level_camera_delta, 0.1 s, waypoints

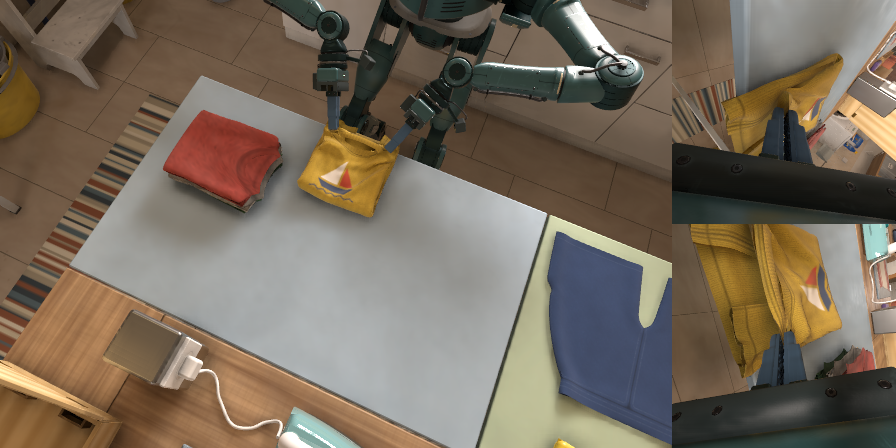R 16 933 621, 2 60 -80, -27 -77 -58, 3. L 148 934 565, -62 60 -50, -27 -77 -59, 4. Base. Camera 978, 2 93 37, 100 -2 0

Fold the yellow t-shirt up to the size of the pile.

R500500499501500499497 L500500500500500500497 B500500500
